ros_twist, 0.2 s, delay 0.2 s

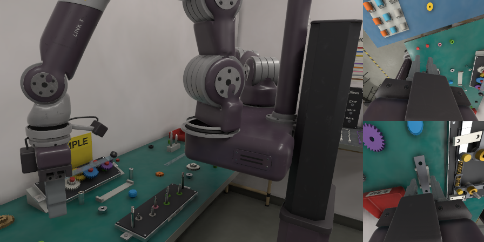R 383 -594 40, 0 0 -100, -100 0 0, 37. L 237 453 177, 0 0 -100, 89 -45 0, 20. Base. Camera -172 704 450, 50 -83 -24, -85 -52 4

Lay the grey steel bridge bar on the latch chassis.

right_twist: {linear: {x: 0.000, y: 0.000, z: -0.006}, angular: {x: 0.00, y: 0.00, z: 0.00}}
right_gripper: {position: 0.037}
left_twist: {linear: {x: 0.000, y: -0.002, z: 0.001}, angular: {x: 0.00, y: 0.00, z: 0.00}}
left_gripper: {position: 0.020}
cmd_vel: {linear: {x: 0.000, y: 0.000}, angular: {z: 0.00}}
